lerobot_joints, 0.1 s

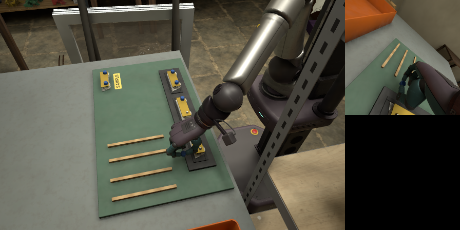R joints -26 20 11 101 -45 35 67, 522 254 65, 1 0 -100, 100 0 1, 4, tips 18 33 106, 18 60 108, 6 44 66, -10 42 59, -22 41 53. Torso joints 507. Base. Camera 655 669 737, -15 -65 -75, -97 23 1
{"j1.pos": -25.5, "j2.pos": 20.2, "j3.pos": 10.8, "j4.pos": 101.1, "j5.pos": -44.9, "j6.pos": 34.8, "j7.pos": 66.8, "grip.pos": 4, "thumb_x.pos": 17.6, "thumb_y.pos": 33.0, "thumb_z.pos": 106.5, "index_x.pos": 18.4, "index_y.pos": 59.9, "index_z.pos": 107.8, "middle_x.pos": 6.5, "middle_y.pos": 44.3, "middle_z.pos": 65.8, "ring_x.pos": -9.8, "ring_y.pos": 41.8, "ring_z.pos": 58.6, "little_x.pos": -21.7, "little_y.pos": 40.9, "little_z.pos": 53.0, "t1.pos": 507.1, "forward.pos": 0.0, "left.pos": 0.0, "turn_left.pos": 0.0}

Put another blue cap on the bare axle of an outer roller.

{"j1.pos": -26.4, "j2.pos": 12.1, "j3.pos": 10.5, "j4.pos": 112.0, "j5.pos": -45.6, "j6.pos": 33.0, "j7.pos": 69.9, "grip.pos": 0, "thumb_x.pos": 18.1, "thumb_y.pos": 35.3, "thumb_z.pos": 105.4, "index_x.pos": 18.9, "index_y.pos": 56.8, "index_z.pos": 106.5, "middle_x.pos": 6.5, "middle_y.pos": 44.4, "middle_z.pos": 65.8, "ring_x.pos": -9.9, "ring_y.pos": 41.7, "ring_z.pos": 58.6, "little_x.pos": -21.0, "little_y.pos": 40.1, "little_z.pos": 53.8, "t1.pos": 507.1, "forward.pos": 0.0, "left.pos": 0.0, "turn_left.pos": 0.0}
